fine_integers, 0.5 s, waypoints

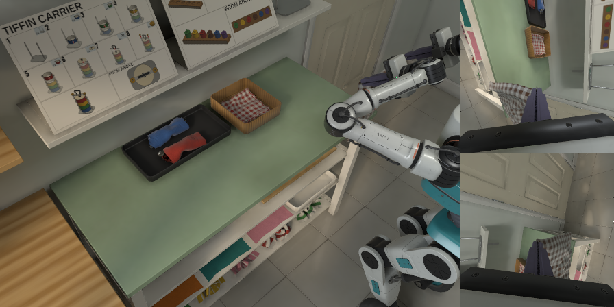R 459 -171 1080, 77 -2 -64, -64 -6 -77, 2. L 451 86 1082, 78 -3 -63, 63 6 77, 2. Base. Camera -160 1140 1942, 54 -41 -74, -60 -80 0
45890,-17110,108035,-17478,16682,-8461,174,45085,8558,108247,16428,17087,7460,216,0,0,0

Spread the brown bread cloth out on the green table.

44239,-12523,106563,-18041,16878,-7109,83,42522,13375,106898,16974,18166,7708,0,27,0,1
